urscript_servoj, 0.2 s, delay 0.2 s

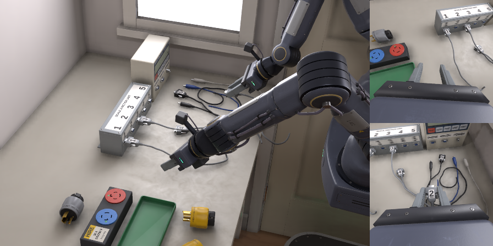R joints -7 41 4 126 36 -37 139, 504 -124 98, 70 5 -72, 6 -100 0, 31. L joints 35 33 19 110 44 0 89, 554 294 118, 64 -19 -74, -29 -96 0, 44. Torso joints 534. Camera 185 1308 1058, 25 -76 -60, -94 -33 3
servoj([-0.1279, 0.7137, 0.0644, 2.2007, 0.6255, -0.6382, 2.4241]) # right
rq_move(184) # right
servoj([0.6145, 0.5707, 0.3365, 1.9159, 0.7763, 0.0001, 1.5540]) # left
rq_move(153) # left
set_torso([0.534])

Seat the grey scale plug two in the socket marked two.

servoj([-0.1303, 0.7112, 0.0612, 2.1992, 0.6309, -0.6313, 2.4177]) # right
rq_move(215) # right
